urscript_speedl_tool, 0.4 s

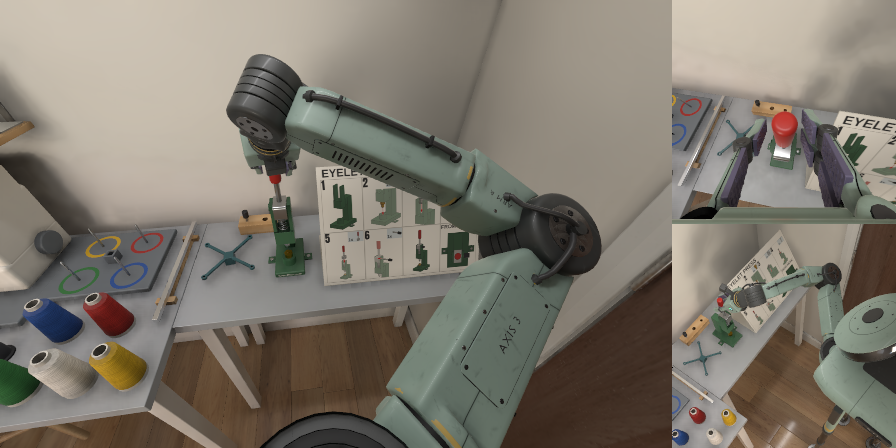R -127 269 485, -20 70 68, 96 -1 29, 44. Base. Camera 584, 0 66 75, 100 0 0

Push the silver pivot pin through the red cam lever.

speedl(in_tool([0.000, -0.001, -0.068, -0.02, -0.01, 0.00]), a=5)
rq_move(183)
set_base([0.000, 0.000, 0.000])
